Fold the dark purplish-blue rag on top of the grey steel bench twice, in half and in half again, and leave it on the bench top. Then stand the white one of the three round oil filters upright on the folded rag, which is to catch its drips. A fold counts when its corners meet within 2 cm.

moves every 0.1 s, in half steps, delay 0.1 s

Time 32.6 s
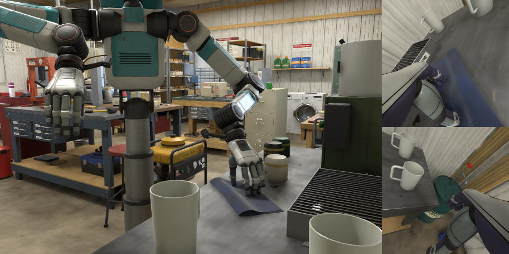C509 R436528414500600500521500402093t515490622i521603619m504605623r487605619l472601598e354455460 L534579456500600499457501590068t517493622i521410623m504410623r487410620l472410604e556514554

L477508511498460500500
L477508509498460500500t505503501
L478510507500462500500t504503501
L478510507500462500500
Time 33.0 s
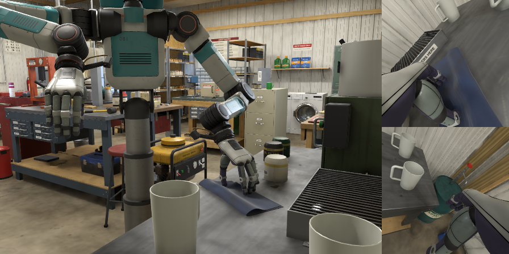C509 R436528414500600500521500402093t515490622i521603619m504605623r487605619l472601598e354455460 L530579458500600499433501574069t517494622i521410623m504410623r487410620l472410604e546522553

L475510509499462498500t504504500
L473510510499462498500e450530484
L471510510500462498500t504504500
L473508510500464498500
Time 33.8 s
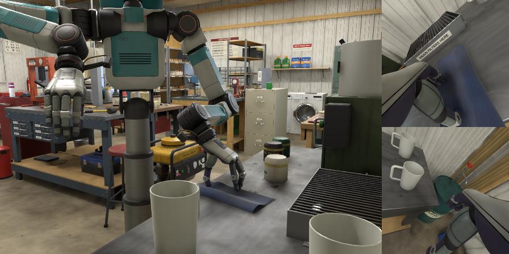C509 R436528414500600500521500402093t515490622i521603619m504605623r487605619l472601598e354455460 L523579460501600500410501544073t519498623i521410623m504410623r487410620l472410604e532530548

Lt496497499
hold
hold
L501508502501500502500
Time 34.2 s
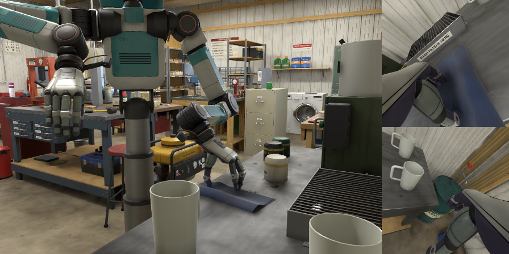C509 R436528414500600500521500402093t515490622i521603619m504605623r487605619l472601598e354455460 L523578460501600499410502544070t515495622i521410623m504410623r487410620l472410604e532530548

L501514502
L501510502501494502500
L503508505502488500500
L504508507500482500500
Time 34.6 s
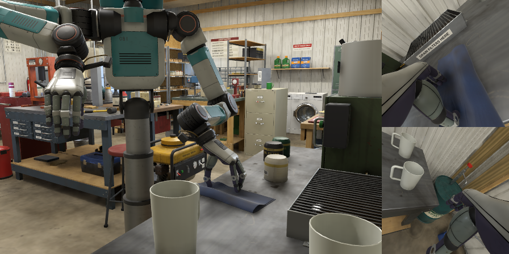C509 R436528414500600500521500402093t515490622i521603619m504605623r487605619l472601598e354455460 L523579460500600500409500541070t514495622i521410623m505410623r487410620l472410604e531531548

L506508508500480500500m499500500
L506508510500482500500
L504506507500484498500t502499500
L503500507m499499500
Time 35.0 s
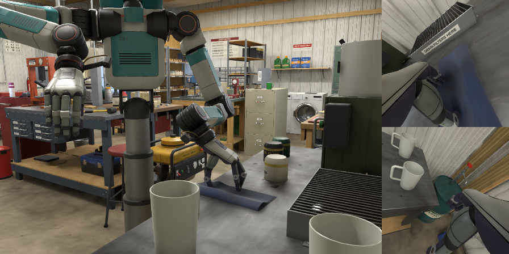C509 R436528414500600500521500402093t515490622i521603619m504605623r487605619l472601598e354455460 L524579461500600500404500529070t514496622i521410623m504410623r487410620l472410604e527532547

L503494503500496500500
L504492501500498500500t502499501
Lt501500500
Lt499500500
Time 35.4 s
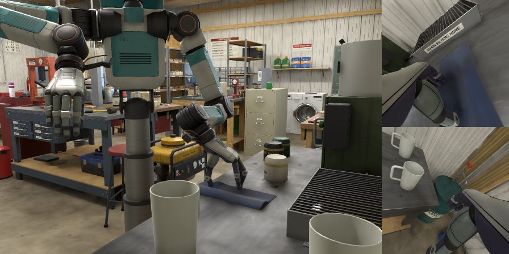C509 R436528414500600500521500402093t515490622i521603619m504605623r487605619l472601598e354455460 L524578461500600500404500527070t516494622i521410623m504410623r487410620l472410604e527532547

Lt499501500
L498498501499500498500t499499500i500501500m500502500l500501500
L495486503493504488500t500495500i500505500m500505500r500504500l500504501e509498506
L488478507487510478500t500492500i500508500m500509500r500507500l500507502e511496513
L476482515482512471500t500490500i500510500m500511500r500510500
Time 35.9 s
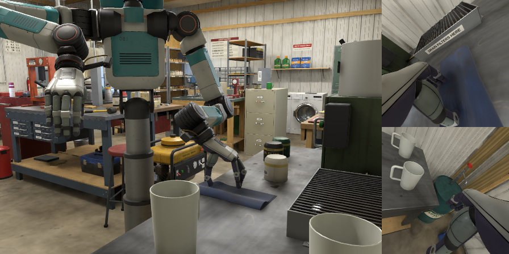C509 R436528414500600500521500402093t515490622i521603619m504605623r487605619l472601598e354455460 L524576461506600496405507529064t515492622i521413623m504413623r487412620l472412604e528532548

L464492520480512471500t500491500i500511500m500511500r500510500l501505502
L458496523480512471500i500506500r500511500l501506502
L456498523482514471500t500495500i500505500m500505500r500505500l501507502
L456500523482514471500t500495500i500504500m500504500r500505499l500503501
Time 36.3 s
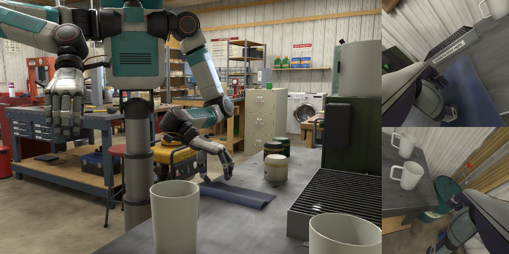C509 R436528414500600500521500402093t515490622i521603619m504605623r487605619l472601598e354455460 L517574465527594481412532535043t515482622i521424623m504425623r487424620l473420607e526533553

L458502523480512471500t500504500i500501500m500501500l500504501
L458502523481512469500t500498499i500504500m500503500l500503500
L458500523483512469500t500502500i500501500m500501500
L460502523482512471500t500496500e469510519
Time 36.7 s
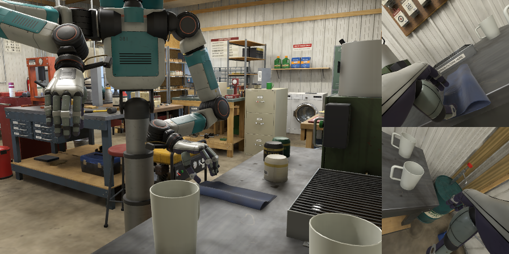C509 R436528414500600500521500402093t515490622i521603619m504605623r487605619l472601598e354455460 L508574469545582465426556537038t515481622i521428623m504428623r488427619l473425607e522535556

L464506520480512471500e469510519
L474522516482512471500t500491499i500504500m500502500
L486536509484512474500t500498500i501500500m500499500
L498542501490508483500m500499500
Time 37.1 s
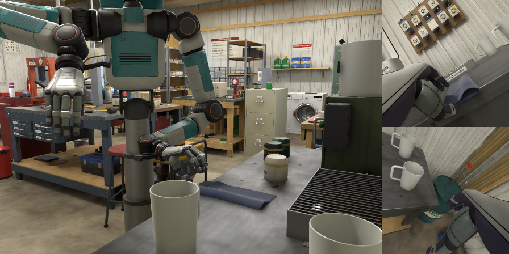C509 R436528414500600500521500402093t515490622i521603619m504605623r487605619l472601598e354455460 L501577473557565450444575534031t515476622i521430623m504429623r488427619l473425607e516536558

L505540497i500498500
L512526493
L519510488
L526502486
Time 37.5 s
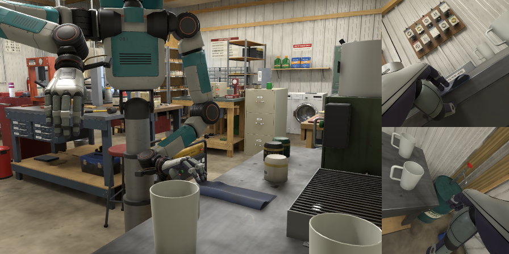C509 R436528414500600500521500402093t515490622i521603619m504605623r487605619l472601598e354455460 L503584472559561447448579533034t515477622i521428623m504428623r488428619l473425607e514537556

L526498486
L514494491
L505488497
L500478502
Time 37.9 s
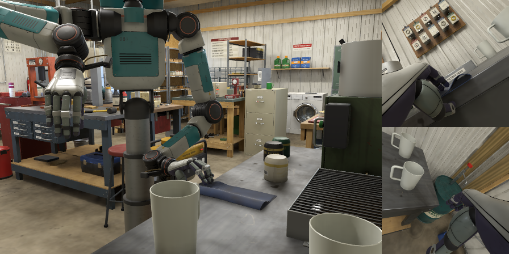C509 R436528414500600500521500402093t515490622i521603619m504605623r487605619l472601598e354455460 L507583469559561447448579533034t515477622i521428623m504428623r488428619l473425607e517536555

L500472502
L500482500
L500494500
hold
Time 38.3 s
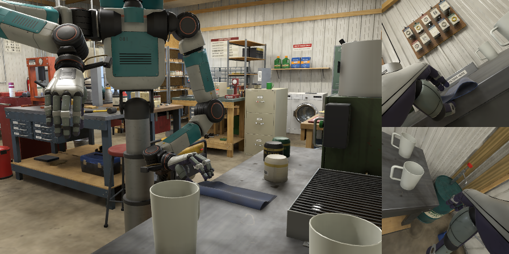C509 R436528414500600500521500402093t515490622i521603619m504605623r487605619l472601598e354455460 L507579469559561447448579533034t515477622i521428623m504428623r488427619l473425607e518536556

hold
Lt500493500i501503500m500495500r500493501l501494499
Lt501489499i501507499
Lt501489499i501507499m500495500r500493501l501494499
Lt502488498i500507499m500495500r500494500l500496499
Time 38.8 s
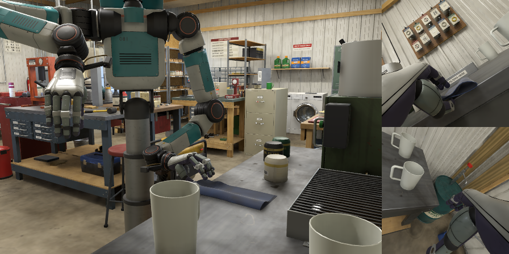C509 R436528414500600500521500402093t515490622i521603619m504605623r487605619l472601598e354455460 L507579469559561447448579533025t516468621i522434622m504423623r487421620l474420606e518536556

Lt502489498i500507499m500495501r500495500
Lt501487496i500507498m500495500r500495500l500498500
Lt501487496i500507498m500495500r500496499l500500501
Lt500487496i499506498m500496499l500499500
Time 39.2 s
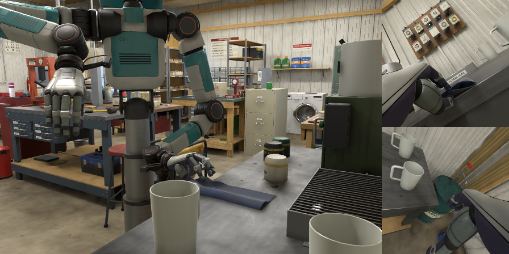C509 R436528414500600500521500402093t515490622i521603619m504605623r487605619l472601598e354455460 L507579469559561447448579533014t517459620i522442620m504417623r487415620l473417606e518536556

Lt502488496i499506498m500497500l499496499
Lt502490497r500499500
Lt502492497l499496499
Li500506498
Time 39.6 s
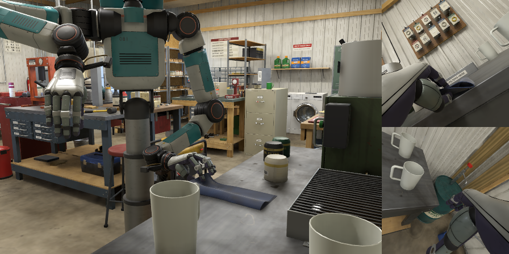C509 R436528414500600500521500402093t515490622i521603619m504605623r487605619l472601598e354455460 L507579469559561447448579533014t517456620i522441621m504414623r487413619l472412605e518536556

Lt502493497
hold
L500498500500500502500
L504492499507500512500
L507488497515500524500
L509486496518500529500e533488510
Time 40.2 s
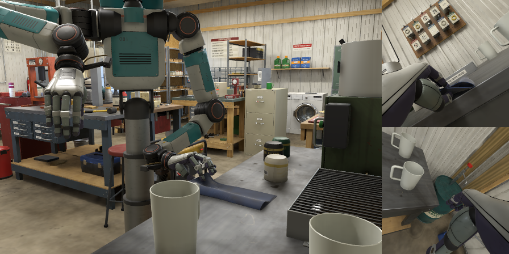C509 R436528414500600500521500402093t515490622i521603619m504605623r487605619l472601598e354455460 L507578469555566449443574536014t517456620i522441621m504414623r487413619l472412605e521535558

L507486496518500529500
L509484496518500527500
L509486496518502527500
L510486494518502529500
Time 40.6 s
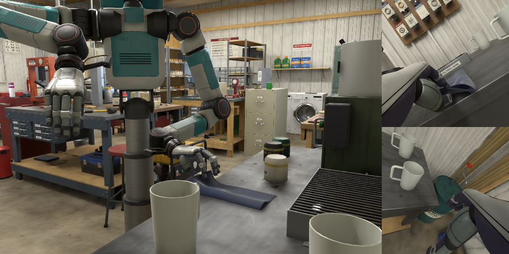C509 R436528414500600500521500402093t515490622i521603619m504605623r487605619l472601598e354455460 L509576468539583460429555545014t517456620i522441621m504414623r487413619l472412605e527533560

L512486493518500529500
L517480490518500527500
L524476487518500527500
L527476482518500527500
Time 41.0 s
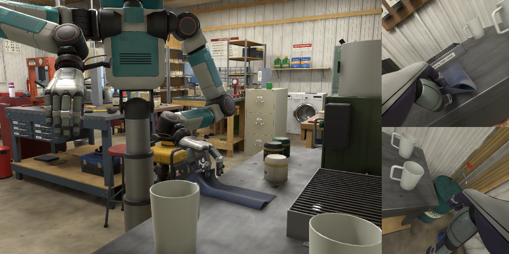C509 R436528414500600500521500402093t515490622i521603619m504605623r487605619l472601598e354455460 L511573467519594472420532551014t517456620i522441621m504414623r487413619l472412605e532530559

L529476480518500529500
L532478479516502526500e536482480
L534478477515502524500e536480476
L543480473512500517500
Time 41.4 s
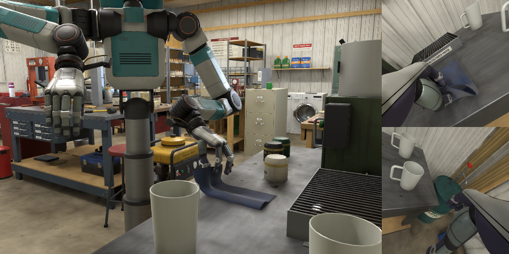C509 R436528414500600500521500402093t515490622i521603619m504605623r487605619l472601598e354455460 L517568463499599484416508554014t517456620i522441621m504414623r487413619l472412605e539527555

L553484467507500512500i499506498
L548488468504502507500
L538492476503502505500
L522494487501500502500
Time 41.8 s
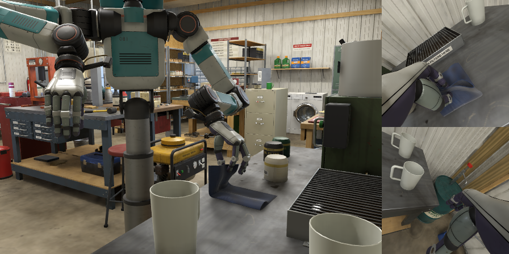C509 R436528414500600500521500402093t515490622i521603619m504605623r487605619l472601598e354455460 L527565456491599490417498555014t517456620i522441620m504414623r487413619l472412605e544523551

hold
hold
hold
hold
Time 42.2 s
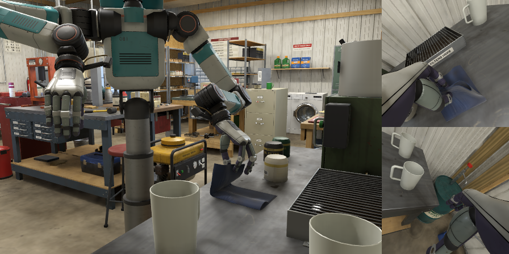C509 R436528414500600500521500402093t515490622i521603619m504605623r487605619l472601598e354455460 L529565455490599490417497555014t517456620i522441620m504414623r487413619l472412605e545523550

hold
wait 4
L519504488505502505500
L539510474507502512500
L548512468509500516500
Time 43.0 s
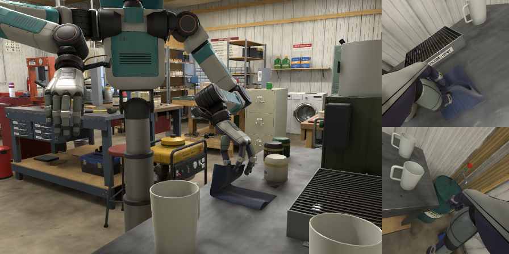C509 R436528414500600500521500402093t515490622i521603619m504605623r487605619l472601598e354455460 L531565453487599492417494555014t517456620i522441620m504414623r487413619l472412605e546522548

L548516470510500517500
L544518471509502514500
L539520474508502510500
L534520479505500505500
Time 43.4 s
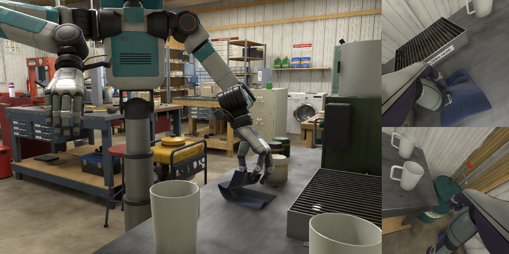C509 R436528414500600500521500402093t515490622i521603619m504605623r487605619l472601598e354455460 L541569447476597500419480555014t517457620i522441620m504414623r487413619l472412605e548520542

L528522484
L522524487
L514524491
L507514496
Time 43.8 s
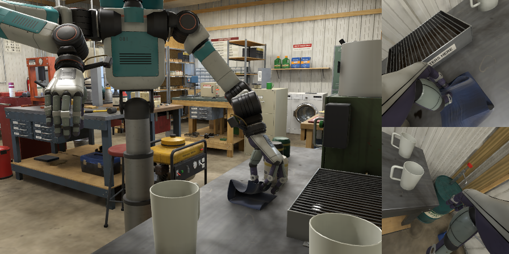C509 R436528414500600500521500402093t515490622i521603619m504605623r487605619l472601598e354455460 L546575444474597501419478555014t517456620i522441620m504414623r487413619l472412605e547520540

hold
L500498500
hold
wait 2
L490484508499500498500e508494508
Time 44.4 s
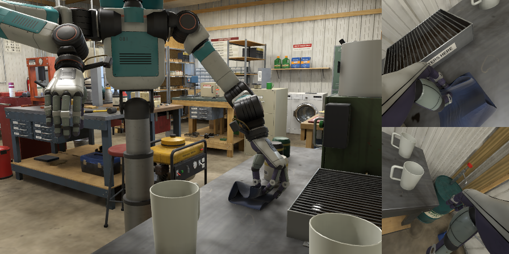C509 R436528414500600500521500402093t515490622i521603619m504605623r487605619l472601598e354455460 L547576443474597501419478555014t517456620i522441620m504414623r487413619l472412605e547520539

L478468515495500495500
L468464521494500492500
L463466526496500491500
L459470527496500493500
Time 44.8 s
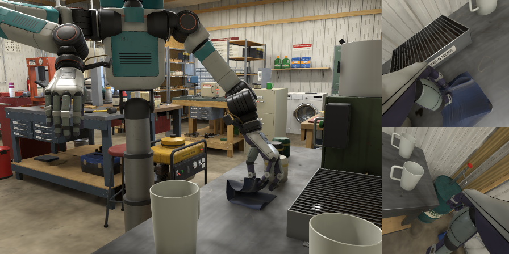C509 R436528414500600500521500402093t515490622i521603619m504605623r487605619l472601598e354455460 L542570446479598497418484555014t517456620i522441620m504414623r487413619l472412605e548520544

L456478529496498493500
L453488532496498493500
L456498531495500495500
L471514520500500500500
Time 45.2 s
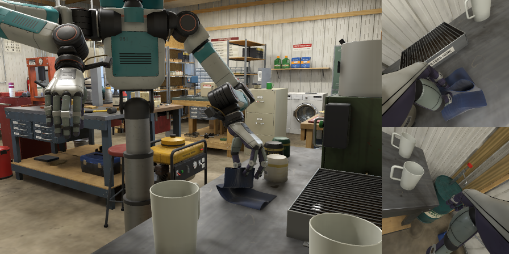C509 R436528414500600500521500402093t515490622i521603619m504605623r487605619l472601598e354455460 L533566453484599494417490555014t517456620i522441620m504414623r487413619l472412605e546522549

L490524506506500508500
L510530494511500515500
L520526486512500517500
L512516491507500512500
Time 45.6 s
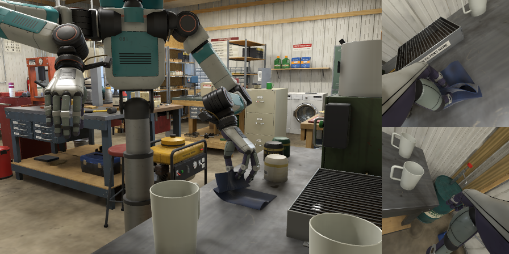C509 R436528414500600500521500402093t515490622i521603619m504605623r487605619l472601598e354455460 L531571453478597498418482554014t517456620i522441620m504414623r487413619l472412605e545522547

L505504497
hold
hold
hold
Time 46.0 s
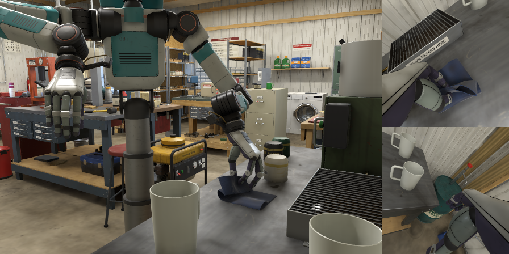C509 R436528414500600500521500402093t515490622i521603619m504605623r487605619l472601598e354455460 L532572453474597500419478554014t517457620i522441620m504414623r487413619l472412605e545522547

L490478506496500493500
L481458512489500485500e507498512
L475448519485500478500
L470452522483500476500
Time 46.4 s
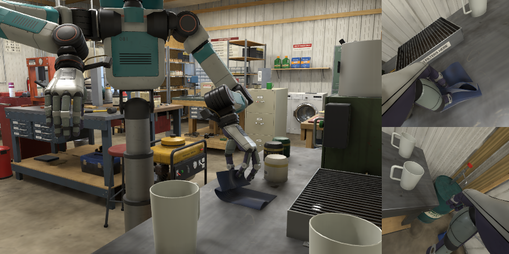C509 R436528414500600500521500402093t515490622i521603619m504605623r487605619l472601598e354455460 L529565455484599494417490555014t517456620i522441620m504414623r487413619l472412605e546522549

L466470523484500474500
L459492525482498471500
L456504529482498471500
L454508530482500473500
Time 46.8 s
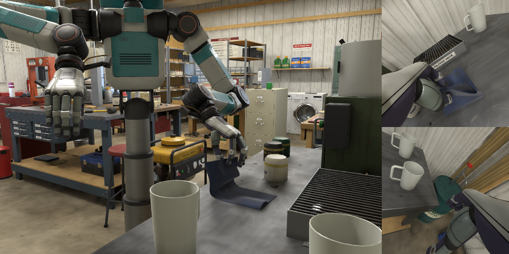C509 R436528414500600500521500402093t515490622i521603619m504605623r487605619l472601598e354455460 L522562460505598481417515554014t517456620i522441620m504414623r487413619l472412605e541526554

L456512531480500473500
L459516527480498471500
L464522524482498471500e469516511
L468528521482500471500
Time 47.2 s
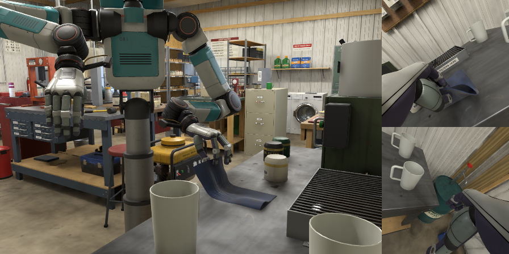C509 R436528414500600500521500402093t515490622i521603619m504605623r487605619l472601598e354455460 L513565465526591467423540549014t517456620i522441621m504414623r487413619l472412605e534530558

L471532520480500471500
L471534520480500471500
L473536518482500471500
L478538515482498471500
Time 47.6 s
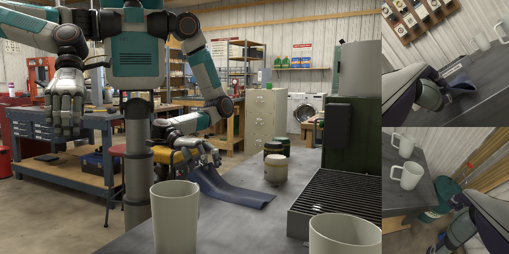C509 R436528414500600500521500402093t515490622i521603619m504605623r487605619l472601598e354455460 L508572469545577455434562542014t517456620i522441621m504414623r487413619l472412605e526533559

L483538510482498473500
L488534507485500478500
L493520504491502486500
hold
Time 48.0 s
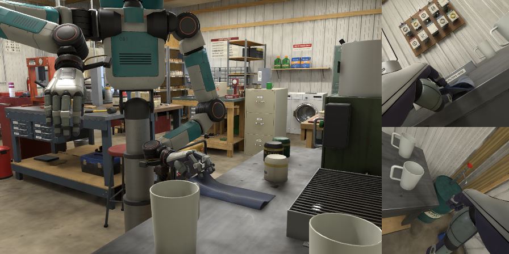C509 R436528414500600500521500402093t515490622i521603619m504605623r487605619l472601598e354455460 L505578470557563447446577534014t517456620i522440621m504414623r487413619l472412605e519536557

hold
hold
hold
L507494497509498514500
L512488494516498526500
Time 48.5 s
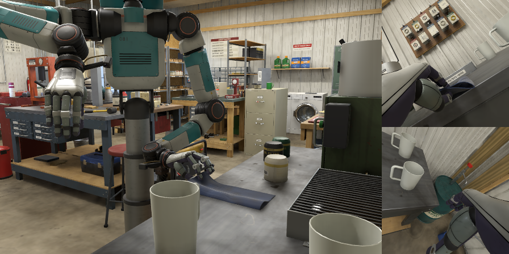C509 R436528414500600500521500402093t515490622i521603619m504605623r487605619l472601598e354455460 L505578470556565448445576535014t517456620i522440621m504414623r487413619l472412605e520535558

L514486493520500529500e533488508
L512488491519502531500
L513486489519500531500
L514488491519500531500
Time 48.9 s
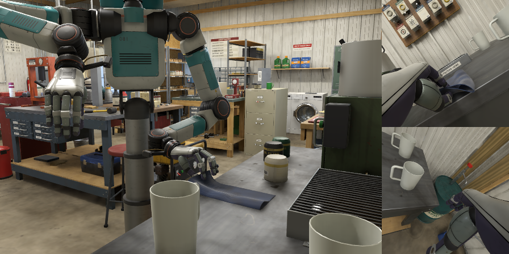C509 R436528414500600500521500402093t515490622i521603619m504605623r487605619l472601598e354455460 L508576469539582459430555545014t517456620i522441621m504414623r487413619l472412605e526533559

L517486490520500529500
L522484487520500529500
L527482482520500529500
L531482481519502531500e539482484
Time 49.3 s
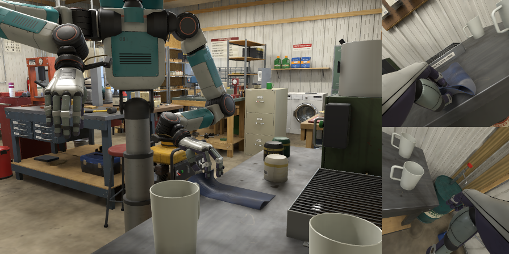C509 R436528414500600500521500402093t515490622i521603619m504605623r487605619l472601598e354455460 L511574466518594472420531551014t517456620i522441621m504414623r487413619l472412605e532530559

L531482481519502531500e539480480
L534482479520500529500
L536486476517500524500
L544492471513502522500
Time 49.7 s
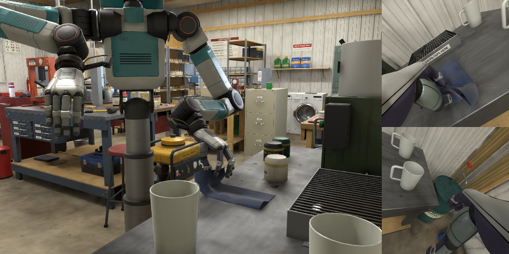C509 R436528414500600500521500402093t515490622i521603619m504605623r487605619l472601598e354455460 L518570462496599486416504554014t517456620i522441621m504414623r487413619l472412605e540526554

L553500465514502520500
L562504461512500519500
L565512460510500517500
L560516461511502515500
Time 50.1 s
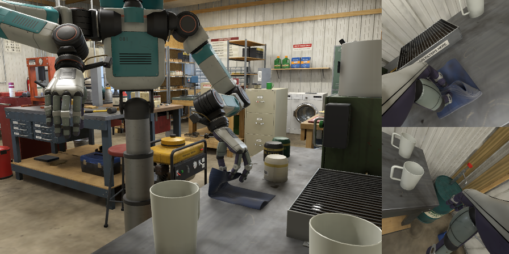C509 R436528414500600500521500402093t515490622i521603619m504605623r487605619l472601598e354455460 L529571455481598496417487554014t517456620i522441620m504414623r487413619l472412605e545523548

L551514465507502512500
L543508473504500507500
L524504487
L507500497
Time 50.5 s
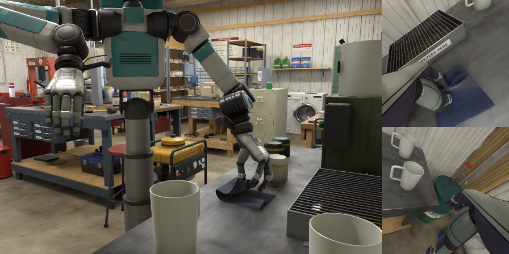C509 R436528414500600500521500402093t515490622i521603619m504605623r487605619l472601598e354455460 L540573448474596501419477554014t517456620i522441620m504414623r487413619l472412605e547520543

hold
hold
hold
L514502491e508492492
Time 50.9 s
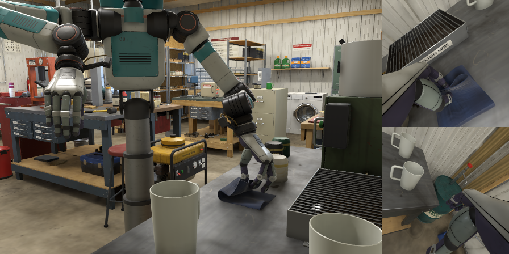C509 R436528414500600500521500402093t515490622i521603619m504605623r487605619l472601598e354455460 L540574448474597501419478554014t517456620i522441620m504414623r487413619l472412605e547521543

L529506482
L534508479500502500500
L529510482
L517506490
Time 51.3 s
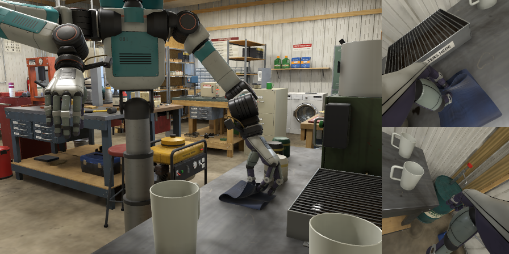C509 R436528414500600500521500402093t515490622i521603619m504605623r487605619l472601598e354455460 L545575444474597501419478555014t517456620i522441620m504414623r487413619l472412605e548519540

hold
hold
hold
hold
hold
